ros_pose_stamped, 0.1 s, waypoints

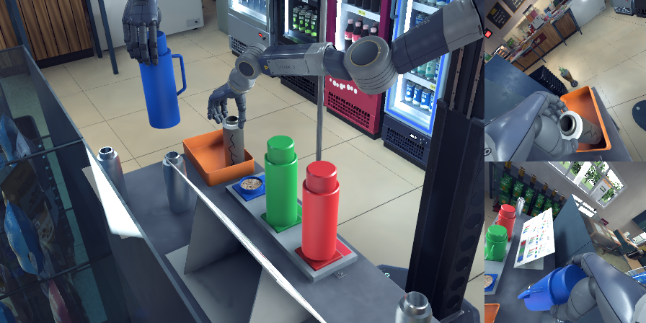R 656 -278 425, 0 0 -100, 45 89 0, 69, tips 16 5 125, 21 89 125, 4 89 125, -12 81 122, -27 84 109. L 457 -317 171, 0 0 -100, -27 96 0, 51, tips 15 -13 125, 21 -80 126, 4 -78 125, -12 -73 122, -28 -90 109. Base. Camera 955 801 844, -35 -75 -55, -89 45 -6
right_pose: {position: {x: 0.6557, y: -0.2784, z: 0.4253}, orientation: {x: -0.229, y: -0.973, z: -0.002, w: 0.001}}
right_gripper: {position: 0.0688}
right_thumb: {thumb_x: 0.0155, thumb_y: 0.0051, thumb_z: 0.1246}
right_index: {index_x: 0.0212, index_y: 0.0891, index_z: 0.1253}
right_middle: {middle_x: 0.0040, middle_y: 0.0887, middle_z: 0.1250}
right_ring: {ring_x: -0.0125, ring_y: 0.0813, ring_z: 0.1217}
right_little: {little_x: -0.0272, little_y: 0.0839, little_z: 0.1093}
left_pose: {position: {x: 0.4574, y: -0.3166, z: 0.1712}, orientation: {x: 0.137, y: -0.991, z: -0.002, w: 0.001}}
left_gripper: {position: 0.0512}
left_thumb: {thumb_x: 0.0152, thumb_y: -0.0130, thumb_z: 0.1245}
left_index: {index_x: 0.0212, index_y: -0.0803, index_z: 0.1257}
left_middle: {middle_x: 0.0042, middle_y: -0.0783, middle_z: 0.1255}
left_ring: {ring_x: -0.0124, ring_y: -0.0735, ring_z: 0.1218}
left_little: {little_x: -0.0279, little_y: -0.0902, little_z: 0.1089}
base: {forward: 0.0000, left: 0.0000, turn_left: 0.000}

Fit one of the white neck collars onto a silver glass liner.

right_pose: {position: {x: 0.6553, y: -0.2786, z: 0.4255}, orientation: {x: -0.230, y: -0.973, z: -0.002, w: 0.001}}
right_gripper: {position: 0.0538}
right_thumb: {thumb_x: 0.0160, thumb_y: 0.0309, thumb_z: 0.1224}
right_index: {index_x: 0.0203, index_y: 0.0729, index_z: 0.1249}
right_middle: {middle_x: 0.0045, middle_y: 0.0805, middle_z: 0.1241}
right_ring: {ring_x: -0.0123, ring_y: 0.0797, ring_z: 0.1217}
left_pose: {position: {x: 0.4567, y: -0.3158, z: 0.1967}, orientation: {x: 0.137, y: -0.991, z: -0.002, w: 0.001}}
left_gripper: {position: 0.0362}
left_thumb: {thumb_x: 0.0161, thumb_y: -0.0271, thumb_z: 0.1227}
left_index: {index_x: 0.0212, index_y: -0.0712, index_z: 0.1247}
left_middle: {middle_x: 0.0042, middle_y: -0.0703, middle_z: 0.1245}
left_ring: {ring_x: -0.0124, ring_y: -0.0730, ring_z: 0.1218}
left_little: {little_x: -0.0278, little_y: -0.0904, little_z: 0.1090}
base: {forward: 0.0001, left: 0.0000, turn_left: 0.000}
